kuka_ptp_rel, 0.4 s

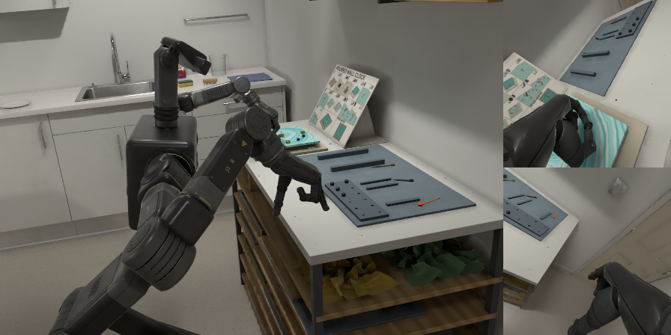R joints 129 91 -82 135 92 -92 44, 338 -338 186, 0 1 -100, 100 0 0, 65, tips 15 -9 124, 15 99 126, 7 44 74, -10 40 66, -21 39 60. L joints 98 104 -82 95 111 -68 -34, 367 561 78, 1 -1 -100, -92 38 -1, 2, tips 18 -34 106, 20 -57 108, 7 -45 63, -10 -43 56, -22 -42 51. Torso joints 209. Base. Camera 181 -1267 645, 5 93 -36, 99 -9 -7

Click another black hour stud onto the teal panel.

R: GRIP(64.6)
L: PTP_REL {A1 -1.07, A2 0.55, A3 -3.14, A4 -5.19, A5 3.07, A6 1.77, A7 -7.22}
L: GRIP(0.0)
